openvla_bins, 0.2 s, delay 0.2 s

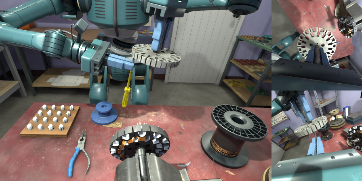R -17 -73 435, 97 25 7, -12 66 -74, 3. L 60 -122 407, -18 82 54, -60 34 -72, 17. Base. Camera 432, 4 -84 -53

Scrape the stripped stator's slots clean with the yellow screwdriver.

128 128 128 128 128 128 1 128 128 128 128 130 128 0 128 128 128
